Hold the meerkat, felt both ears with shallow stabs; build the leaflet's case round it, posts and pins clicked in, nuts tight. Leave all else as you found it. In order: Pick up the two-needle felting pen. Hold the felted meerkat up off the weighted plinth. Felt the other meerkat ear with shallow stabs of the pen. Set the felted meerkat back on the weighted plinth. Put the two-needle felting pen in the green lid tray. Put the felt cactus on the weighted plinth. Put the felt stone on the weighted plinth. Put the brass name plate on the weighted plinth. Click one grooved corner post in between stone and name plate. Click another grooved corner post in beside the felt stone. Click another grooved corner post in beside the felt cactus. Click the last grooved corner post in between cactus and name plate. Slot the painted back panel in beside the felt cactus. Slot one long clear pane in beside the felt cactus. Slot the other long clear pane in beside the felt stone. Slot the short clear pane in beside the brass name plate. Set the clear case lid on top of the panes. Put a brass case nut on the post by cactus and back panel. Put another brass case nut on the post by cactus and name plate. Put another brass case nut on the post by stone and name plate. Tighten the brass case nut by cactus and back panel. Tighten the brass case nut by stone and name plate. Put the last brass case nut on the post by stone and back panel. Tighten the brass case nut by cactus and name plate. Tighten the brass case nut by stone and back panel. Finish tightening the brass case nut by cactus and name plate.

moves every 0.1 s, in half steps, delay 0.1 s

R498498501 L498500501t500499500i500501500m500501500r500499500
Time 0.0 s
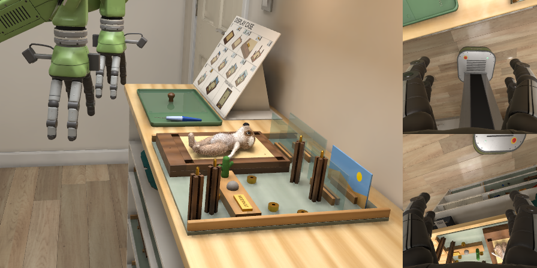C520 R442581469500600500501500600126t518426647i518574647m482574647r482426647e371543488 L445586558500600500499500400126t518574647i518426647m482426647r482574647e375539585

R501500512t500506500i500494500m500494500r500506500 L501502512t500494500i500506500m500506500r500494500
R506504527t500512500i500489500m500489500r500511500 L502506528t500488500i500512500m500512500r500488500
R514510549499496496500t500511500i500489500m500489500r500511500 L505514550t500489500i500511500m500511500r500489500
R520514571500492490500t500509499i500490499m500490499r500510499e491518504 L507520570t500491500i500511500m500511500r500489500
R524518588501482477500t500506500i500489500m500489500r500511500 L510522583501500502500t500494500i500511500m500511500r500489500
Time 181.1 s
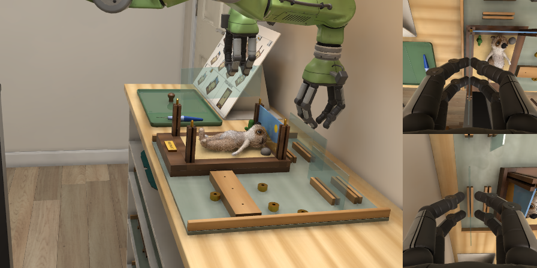C520 R573587516500600499403500475015t518485647i518516646m482515647r482485646e507508478 L526565537504600504524503403000t519506646i518494646m482494646r482506646e449523536

L494506499
L494506499501500497500
L494506499501500497500
L496504498
L496504498499500503500
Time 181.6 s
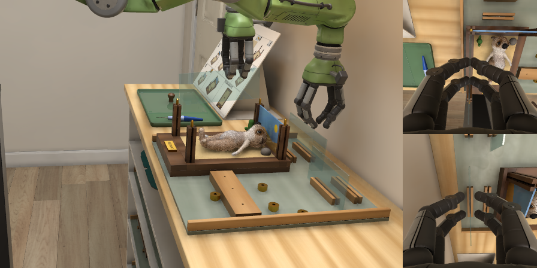C520 R573587516500600499403500475015t518485647i518516646m482515647r482485646e507508478 L525567537507600505524503403000t519506646i518494646m482494646r482506646e446526536

L499506498497500507500
L500508500497500507500
L503508501499500506500
L502508499500500507500
L502508499499500506500
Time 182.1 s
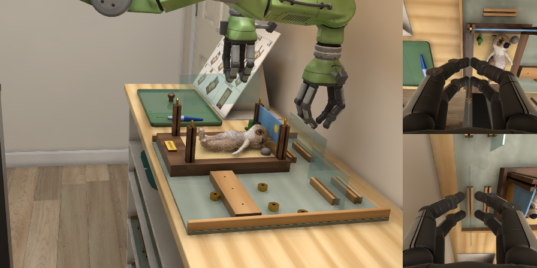C520 R573587516500600499403500475015t518485647i518516646m482515647r482485646e507508478 L525569537501600503524503403000t519506646i518494646m482494646r482506646e449525536

L502508499
L500510500498500501500
L500510500
L500510500
L500506500
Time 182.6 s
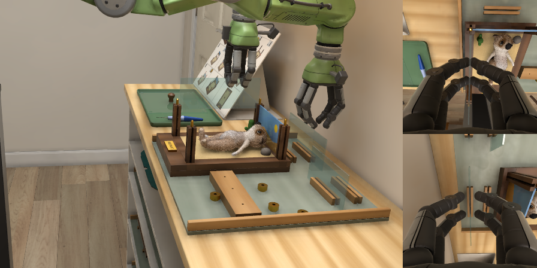C520 R573587516500600499403500475015t518485647i518516646m482515647r482485646e507508478 L526572537499600502524502403000t519506646i518494646m482494646r482506646e451525537

hold
hold
L499520498
L499544498
L497554499
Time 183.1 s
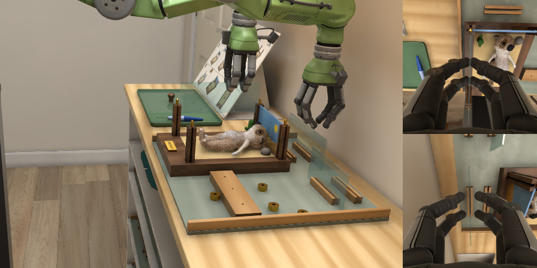C520 R573587516500600499403500475015t518485647i518516646m482515647r482485646e507508479 L526576537499600502524502403000t519506646i518494646m482494646r482506646e451527537

L497554499500500500500
L499548498
L499536498
L499520498
hold
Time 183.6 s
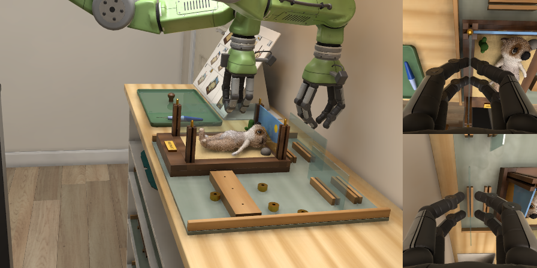C520 R573587516500600499403500475015t518485647i518516646m482515647r482485646e507508479 L526589537498600502524502403000t519506646i518494646m482494646r482506646e450532537

hold
hold
R497516499503500501500 L499498498t500487493i500521488m500520489r500481490
R497534499 Lt500501500i500501500m500501500r500499500
R498540497 L499496498i500499500m500499500r500501500
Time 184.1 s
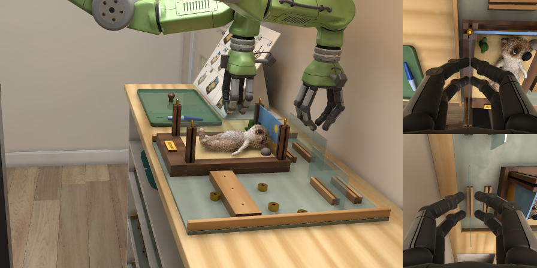C520 R573590516500600500403500475015t518485647i518516646m482515647r482485646e508508479 L526589537499600502524502403000t519507646i518493646m482493646r482507646e450533537

R499534498 L497492499t500501500i500499500m500499500r500501500
R496520498 L497480499t500501499i500499499m500499499r500501499
L497466499t500502499i500499499m500498499r500502499
L496462501t500509500i500491500m500491500r500509500
L493468507t500514501i500486500m500486500r500514501
